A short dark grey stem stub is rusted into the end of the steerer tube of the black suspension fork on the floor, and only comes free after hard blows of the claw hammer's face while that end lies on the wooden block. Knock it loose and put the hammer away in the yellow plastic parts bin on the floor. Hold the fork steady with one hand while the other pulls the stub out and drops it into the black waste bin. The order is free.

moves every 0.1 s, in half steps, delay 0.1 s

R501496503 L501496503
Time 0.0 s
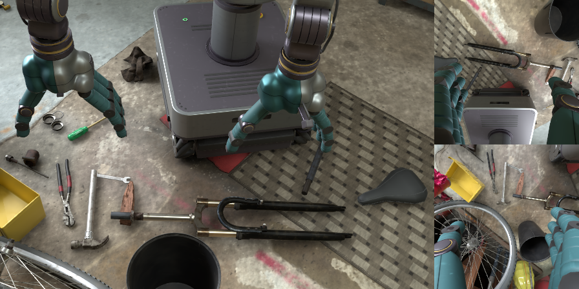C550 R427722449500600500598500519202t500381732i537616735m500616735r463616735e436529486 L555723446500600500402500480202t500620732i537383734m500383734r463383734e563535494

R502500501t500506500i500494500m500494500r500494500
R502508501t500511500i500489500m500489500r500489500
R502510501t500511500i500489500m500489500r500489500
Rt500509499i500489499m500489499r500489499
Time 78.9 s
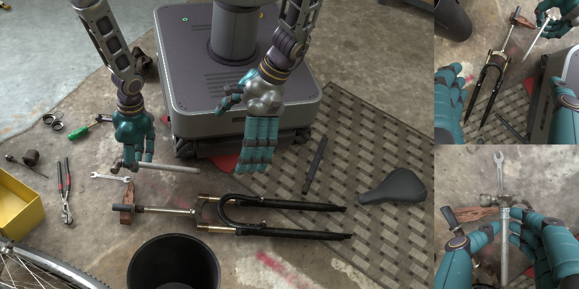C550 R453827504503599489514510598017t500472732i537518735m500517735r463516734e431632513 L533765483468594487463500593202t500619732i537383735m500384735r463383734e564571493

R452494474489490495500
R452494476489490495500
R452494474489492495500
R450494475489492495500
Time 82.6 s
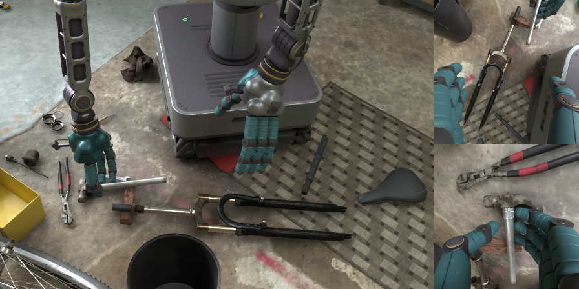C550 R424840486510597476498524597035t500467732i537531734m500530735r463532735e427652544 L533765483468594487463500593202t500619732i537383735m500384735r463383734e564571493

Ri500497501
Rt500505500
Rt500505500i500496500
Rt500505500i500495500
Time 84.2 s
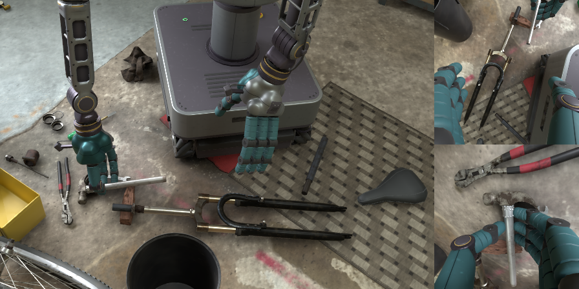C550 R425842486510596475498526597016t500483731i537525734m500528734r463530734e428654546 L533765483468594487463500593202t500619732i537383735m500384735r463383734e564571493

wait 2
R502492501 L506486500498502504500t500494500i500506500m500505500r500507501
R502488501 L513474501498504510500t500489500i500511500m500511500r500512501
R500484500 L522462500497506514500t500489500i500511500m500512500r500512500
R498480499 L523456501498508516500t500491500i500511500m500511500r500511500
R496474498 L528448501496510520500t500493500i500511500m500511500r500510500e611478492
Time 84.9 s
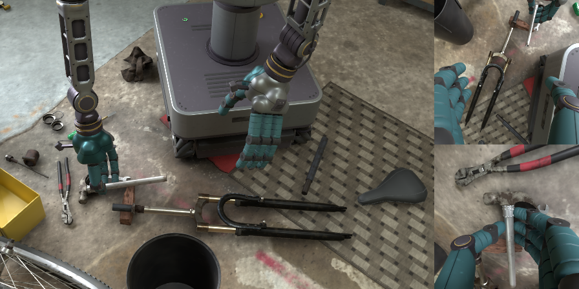C550 R426841486510596475498526597016t500483731i537526734m500528735r463530734e427653545 L535761482464592487465500594187t500609732i537394735m500394735r463394735e571569491

R500468500 L530444500497512523500t500494500i500511500m500511500r500511500e629482497
R505452498 L533442503496512524500t500494500i500511500m500511500r500511500e631482502
R510436496 L533442498496512524500t500493500i500511500m500511500r500511500e624488508
R516416493t500516493i500488496m500490497 L532442502498512525500t500492500i500511500m500511500r500511500
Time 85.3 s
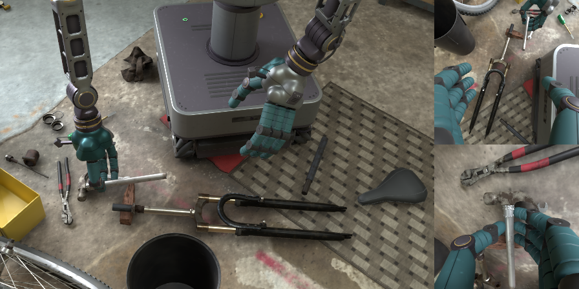C550 R426836486510596474498526596016t500484731i537526735m500528735r463530734e420646543 L540750482451586487473499596166t500602733i537407735m500407735r463407735e592563490

R520404493 L530440500498510525500t500491499i500511500m500511500r500511500
R521398491 L532442502496510524500t500491499i500511500m500511500r500511500e569492511
R526396489502498494500 L530440500496510526500t500491499i500511500m500511500r500511500
R530400491504498491500 L526442500496512526500t500490500i500511500m500511500r500511500
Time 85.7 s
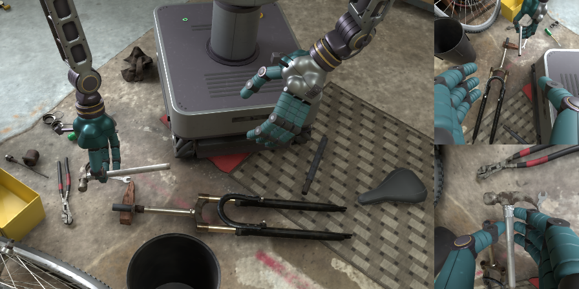C550 R429819485509596474498527596016t500484731i537526734m500528735r463530734e408627533 L546738482438577488480499598143t500592732i537420735m500420735r463421735e610559493

R534402490505496487500 L525442497498510525500t500490500i500511500m500512500r500511500
R541408491505496483500 L520444498496508524500t500489500i500512500m500512500r500512500
R546410488505496478500 L519442495496508524500t500489500i500512500m500512500r500512500
R552416489506494474500 L517442496496508526500t500489500i500512500m500512500r500512500
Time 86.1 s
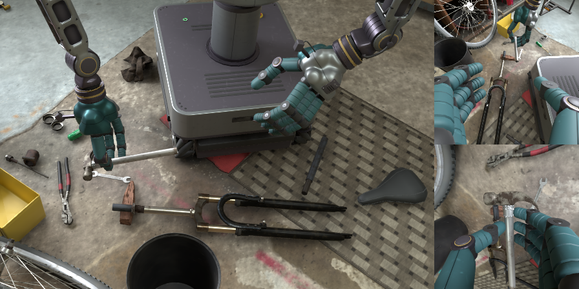C550 R436800483515596476499525597016t500484731i537526734m500528735r463530734e400610526 L550726481425566491487499599119t500581732i537434735m500434735r463434735e619557495

R557418489508494471500 L513442495498506527500t500489500i500512500m500512500r500512500
R560422490509494467500 L511444494498504527500t500489500i500512500m500512500r500512500
R564424492508494464500e474482526 L506444492498504527500t500488500i500512500m500512500r500512500
R564426492506492464500e477494530 L504444491498504527500t500488500i500513500m500513500r500513500
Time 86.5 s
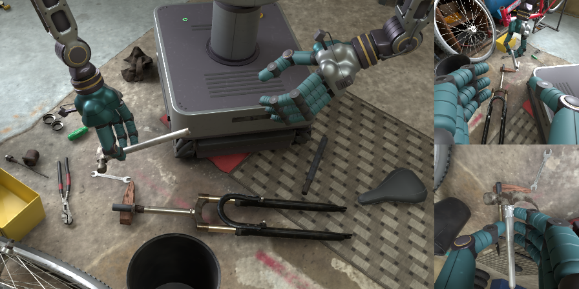C550 R448784481533593482500519598016t500484731i537526734m500528735r463530734e395599526 L552714480415552493491499600092t500569732i537448735m500448735r463448735e626557497

R563426493506494464500e483502525 L501444492498504527500t500488500i500513500m500513500r500513500
R563424489506494464500e490506520 L499444491498502527500t500488500i500511500m500506500r500506500
R567426491508494464500e496514516 L497444490498500527500t500488500i500506500m500506500r500506500
R567428491508494464500e500520511 L494444489498500527500t500488500i500503500r500504500
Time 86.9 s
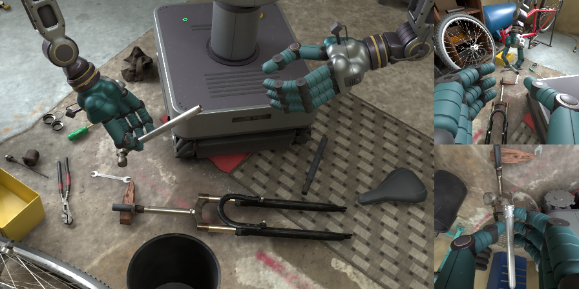C550 R462770480555583488500514599016t500483731i537526734m500528735r463530734e391596530 L553703478407537495494500600065t500556732i537463735m500463735r463462735e631560499

R568428493508494464500 L493444491497500529500t500488500
R566428492506496464500 L491446490498500527500t500488500
R567428491506496464500 L493450491498500525500t500496499i500503499m500503499r500503499
R568430493508494464500 L493456491499500523500t500498500i500501500m500501500r500500499
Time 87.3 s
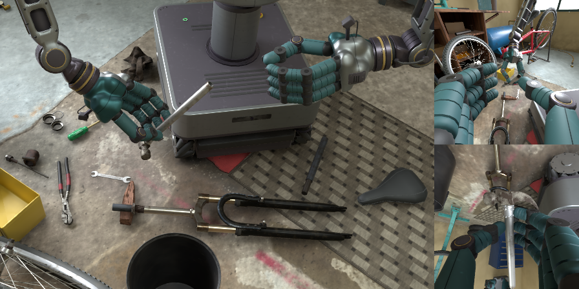C550 R476756478574567496499508600016t500483731i537526734m500528735r463530734e392599532 L551692475402521494494500600048t500542732i537466735m500466735r463466735e635563501

R570430492508494464500t500515494 L492460493500500522500t500498500
R568430491507494466500e521542496 L496466494499498519500t500493498i500502499m500502499r500502499
R568430493507496466500e523546496 L495468496498498516500t500498500i500499500m500499500r500499501
R570430494508496464500 L496474498498500514500t500498500i500501500m500501500r500500501
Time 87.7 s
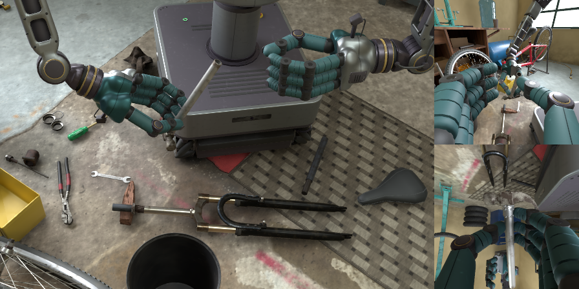C550 R490742476588548502496502600016t500483731i537526734m500528735r463530734e395605530 L549683473400507494494500600043t500538732i537467735m500467735r463467734e637567502

R570430494508496464500 L497478497500500511500i500499501m500499501r500499501
R568432493507496466500 Li500499500m500499500
R568434493507496466500
R561440495506496470500e538550492 L501496503
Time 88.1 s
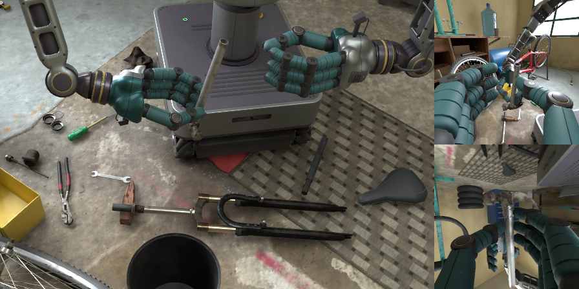C550 R504727475596526508493497600016t500483731i537526734m500528735r463529734e400612528 L549679472400501494494500600041t500536732i537467735m500467735r463466735e638569503

R554448496504496474500
R540458497504498480500 L499496502499500502500
R531468498504498484500
R517480501502500490500
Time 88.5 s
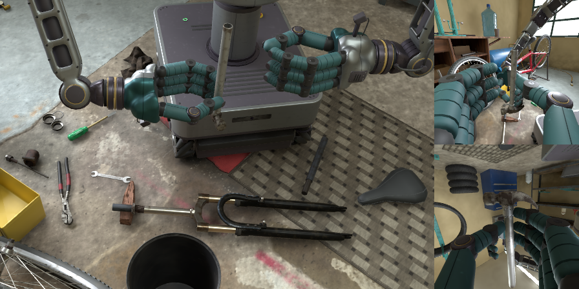C550 R515717474599508511489495599016t500483731i537526734m500528735r463529734e407619526 L549679473400500494494500600042t500536732i537466734m500466734r463466735e638570503

hold
hold
hold
hold
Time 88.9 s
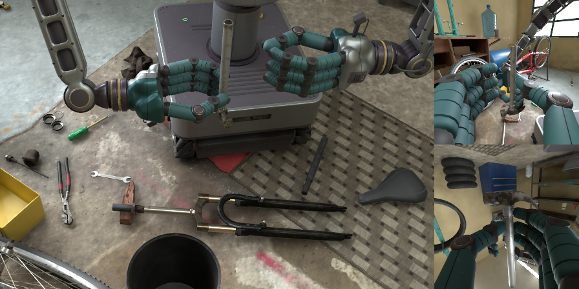C550 R517715474599504512489495599016t500483731i537526734m500528735r463529734e408621526 L549679473400500494494500600042t500536732i537466734m500466734r463466735e638570503

Ri500488495m500491497
R502494501
hold
hold
hold
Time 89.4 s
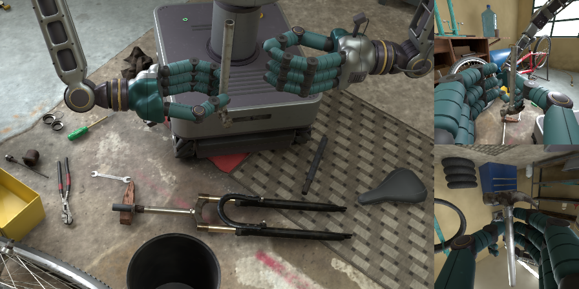C550 R517715474599504511489495599016t500483731i537525734m500527734r463530734e408621526 L549679473400500494494500600042t500536732i537466734m500466734r463466735e638570503

L478496511t500499500i500501500r500501500
L454496518498500499500t500496499i500502499m500502499r500503499
L427496524499500497500t500499500i500501500m500501500r500501500
L417498522t500497500i500502500m500502500r500502500
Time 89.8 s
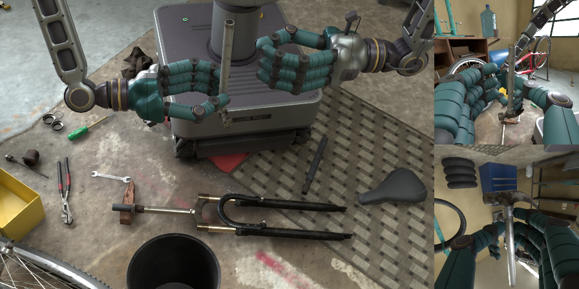C550 R517715474599504511489495599016t500483731i537525734m500527734r463530734e408621526 L542679475400500494494501600040t500535731i537467734m500467734r463468734e637570502

L417498518t500501501i500500501m500500501r500499501
R501496503 L427498509r500499500
L443496503r500499500
L457496500t500501500
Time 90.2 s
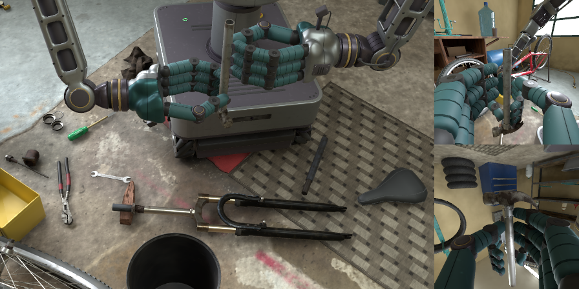C550 R517715474599504511489495599016t500483731i537525734m500527734r463530734e408621526 L526679477400500494494501600039t500535732i537467735m500467735r463468735e630569499

L476496501
hold
hold
Lt500497500i500504500m500504500r500503500
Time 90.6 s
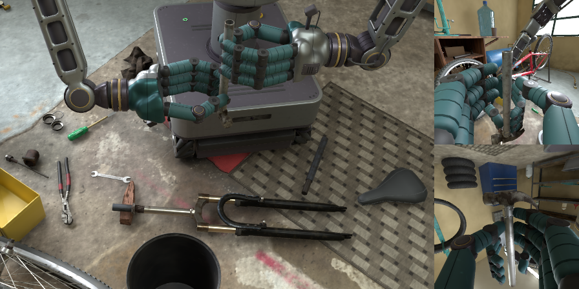C550 R517715474599504511489495599016t500483731i537525734m500527734r463530734e408621526 L522679477400501494494501600040t500535732i537467735m500467735r463467735e627569498

Lt500495500i500506500m500506500r500505500
Lt500495500r500505500
Lt500495500i500506500m500506500r500505500
Lt500495500i500506500m500506500r500505500
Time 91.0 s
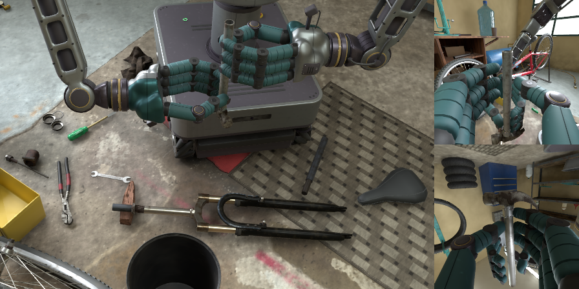C550 R517715474599504511489495599016t500483731i537525734m500527734r463530734e408621526 L522679477400501494494501600031t500531732i537472735m500472735r463472735e627569498

Lt500495500i500506500m500506500r500505500
Lt500495500i500506500m500506500r500505500
Lt500495500i500506500m500506500r500505500
Lt500499500i500501500m500506500r500505500
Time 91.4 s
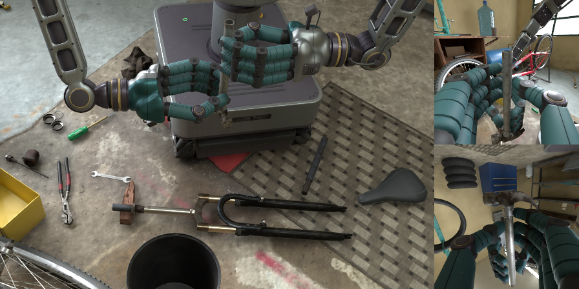C550 R517715474599504511489495599016t500483731i537525734m500527734r463530734e408621526 L522679477400501494494501600019t500526732i537479735m500479735r463478735e627569498

Lm500501499r500506500
Lt500495498i500504498m500503498r500502499
Lt500487495i500508497m500506497r500504497
Lt500480492i500511496m500510496r500507496
Lt500479491i500511496m500511496r500509496
Lt500480492
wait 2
Rt500508497i500494498m500496499r500495499 L502498501498500499500i500511496
Rt500501500i500499500m500499500r500499500
Rt500499500i500501500m500501500r500501500
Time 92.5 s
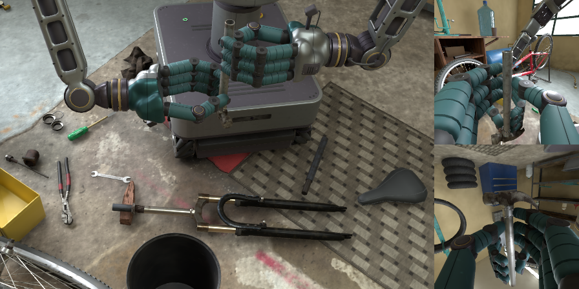C550 R517715474599504511489495599017t500482731i537525734m500528735r463530735e408621526 L522679477400501494494501600016t500525731i537481735m500481734r463480734e627569498

Rt500499500i500502500m500502500r500502500 L501496503
Rt500498500i500502500m500503500r500502500
Ri500503500m500503500r500503500
Rt500488500i500507500m500506500r500506500
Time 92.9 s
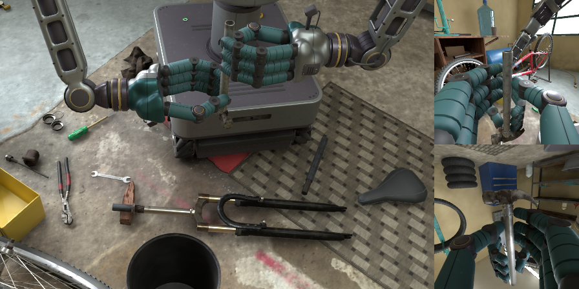C550 R517715474599503511489495599022t500480732i537527734m500530735r463532735e408621526 L522680477400501494494501600016t500525731i537481735m500481734r463480734e627569498

Rt500487500i500506501m500503500r500504500
Rt500489500i500503501m500501500r500502500
Ri500499501m500497500r500498500
R504492506497500497500i500497500r500496500
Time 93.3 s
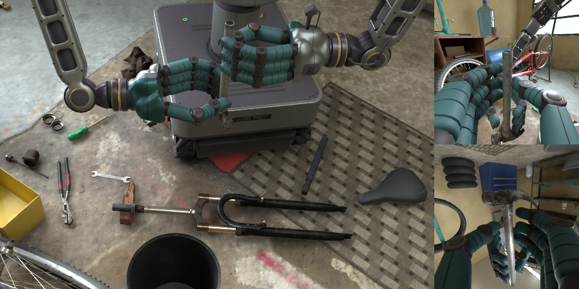C550 R517715474599503511489495599037t500468732i537533735m500534735r463536735e408621526 L522680477400501494494501600016t500525731i537481735m500481734r463480734e627569498

R507480516490500487500m500497500r500495500
R507476520489504485500r500496500 L501494503500496500500
R503482514493512491500 L500494504500488500500
R501490509499520497500 L501494507499478502500
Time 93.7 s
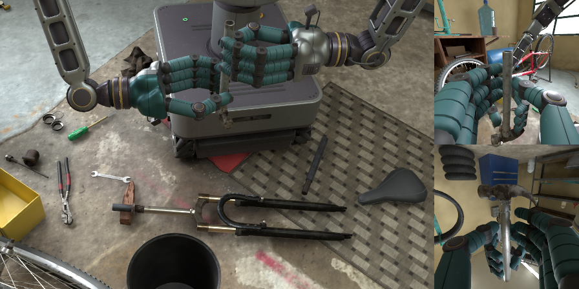C550 R518712476599497510490501600035t500467732i537531735m500530735r463531735e408624529 L522680477400501492492501600016t500525731i537481735m500481734r463480734e628569498

R501494509500528500500e457512578 L501494509499468502500
R503494510500536500500 L502496512500462500500
R503494510501540498500 L500494511500460500500
R503494510501540498500 L500496511500460500500
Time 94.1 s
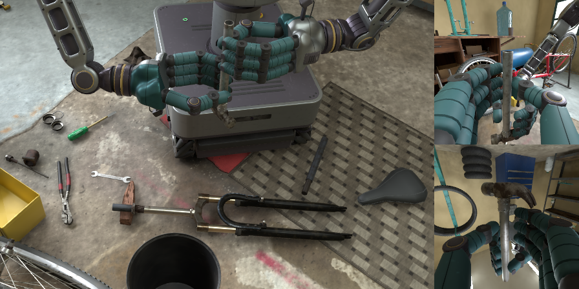C550 R519711477599497489511501599035t500467732i537530735m500530735r463531735e400625543 L522680477405501470470501595016t500525731i537481734m500481734r463480734e636571502

R501496509500540500500 L500496511499460502500
R503498510500540500500 L497496512499460502500
R503500510501540498500 L497494512499460502500
R503504508501538498500e518550626 L496494509499464502500
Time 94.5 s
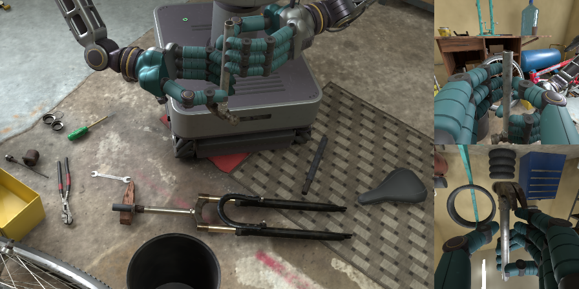C550 R519712478593497463537501593035t500467732i537530735m500530735r463531735e394630566 L522680478417501444444502583016t500525731i537481734m500481734r463480734e646581509

R504510506500532500500 L497494507499470502500
R502512505500522500500 L498496506499478502500
R501514503500512500500
R499510502
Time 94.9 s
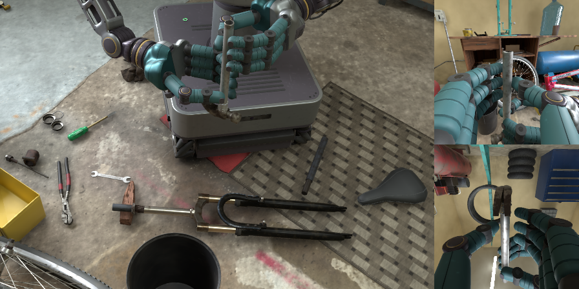C550 R519714478584496446554501584035t500467732i537530735m500530735r463531735e398638587 L521680478430501428428501570016t500525731i537481734m500481734r463480734e649593514

R502504501
hold
hold
hold
hold
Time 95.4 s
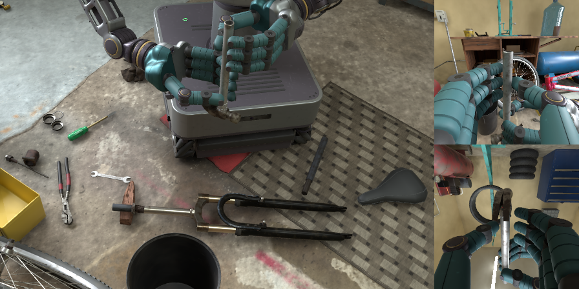C550 R519715478583497445555500583035t500467732i537530735m500530735r463531735e399640589 L521680478430500429429501570016t500525731i537481734m500481734r463480734e649594514

hold
L501494503
L501492503
hold
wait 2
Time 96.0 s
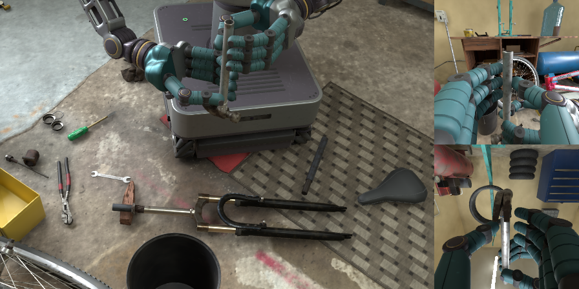C550 R519715478583497445555500584035t500467732i537530735m500530735r463531735e399639589 L521679479430500429429501570016t500525731i537481734m500481734r463480734e649594514

R497504501500490500500t500502500i500499500m500499500r500499500 L502494501
R495508502500482500500t500505498i500497499m500497499r500497499
R494506500498484499500t500505500i500494500m500495500r500494500
Rt500505500m500495500
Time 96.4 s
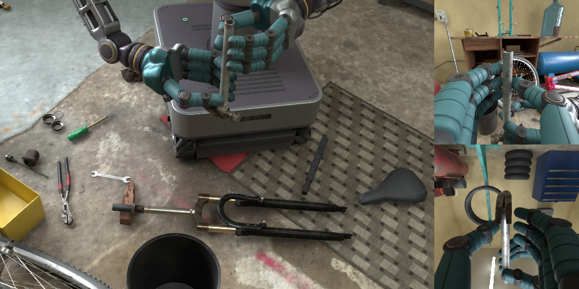C550 R518717478587496451549500587031t500469731i537529734m500529734r463529734e398638583 L521679478430500429429501570016t500525731i537481734m500481734r463480734e649594514

Ri500496500m500496500r500496500
Rt500498500i500495500m500495500r500495500
Rt500497500i500495500m500495500r500495500
Ri500495500m500495500r500495500
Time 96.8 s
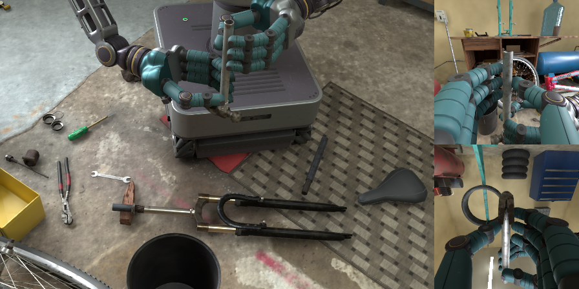C550 R518717478588496453547501588023t500471732i537523735m500523735r463523735e398637579 L521679479430500429429501570016t500525731i537481734m500481734r463480734e649594514

Ri500495500m500495500r500495500
Ri500495500m500495500r500495500
Ri500495500m500495500r500495500
Ri500494500m500495500r500494500
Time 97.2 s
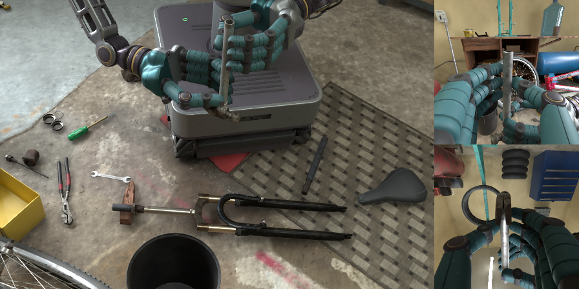C550 R518717478588496453547501588020t500469732i537518735m500518735r463518735e398637580 L521679478430500429429501570016t500525731i537481734m500481734r463480734e649594514

Rt500504499i500498499m500498499r500498499
Rt500512497i500496498m500496498r500496498
Rt500519493i500494496m500493496r500493496
Rt500520492i500492496m500491496r500491496
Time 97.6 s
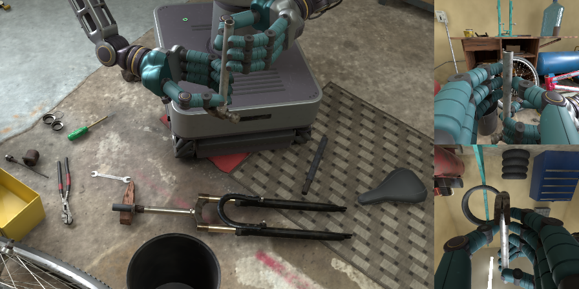C550 R518717478588496453547501588018t500470732i537516735m500516735r463516735e398637580 L521679478430500429429501570016t500525731i537481734m500481734r463480734e649594514

Rt500519493i500490496m500490496r500489496
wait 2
Lt500490496i500506498m500505498r500505498
Lt500500499i500501500m500501500r500501500
Lt500501500i500499500m500499500r500499500
Lt500501500i500498500m500498500r500498500
Lt500501500i500497500m500497500r500497500
R502494501500500500500 Lt500502500i500497500m500497500r500497500
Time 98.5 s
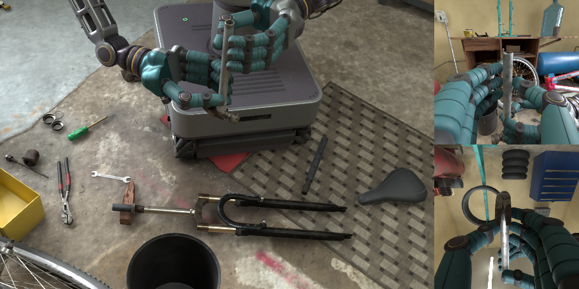C550 R518717478588496453547501588016t500471731i537516734m500516734r463516735e398637580 L521679478430500429429501570020t500527732i537479735m500479735r463479734e649594514

Lt500509500i500489500m500490500r500491500
Lt500511500i500487500m500488500r500489500
Lt500508500r500490500
hold
